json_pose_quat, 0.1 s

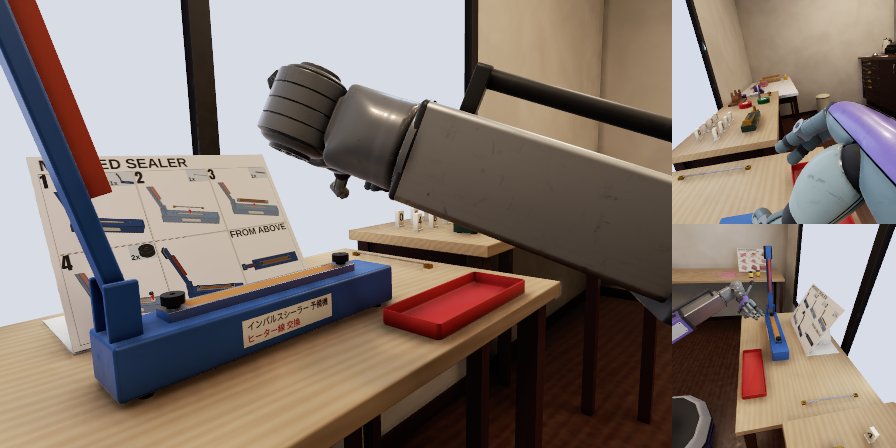R 692 107 212, 70 -44 -56, -33 -90 29, 54, tips 15 12 122, 24 83 123, 6 80 123, -9 31 78, -18 33 70. Base. Camera 275 528 236, 75 -65 -13, -66 -75 -4
{"arm": {"position": [0.692, 0.107, 0.212], "rotation": [0.207, 0.880, -0.092, 0.419], "gripper": 0.054, "thumb": [0.015, 0.012, 0.122], "index": [0.024, 0.083, 0.123], "middle": [0.006, 0.080, 0.123], "ring": [-0.009, 0.031, 0.078], "little": [-0.018, 0.033, 0.070]}, "base": [0.000, 0.000, 0.000]}

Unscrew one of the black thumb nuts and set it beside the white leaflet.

{"arm": {"position": [0.706, 0.100, 0.212], "rotation": [0.172, 0.910, -0.041, 0.374], "gripper": 0.046, "thumb": [0.015, 0.017, 0.122], "index": [0.024, 0.080, 0.123], "middle": [0.006, 0.076, 0.123], "ring": [-0.009, 0.031, 0.077]}}
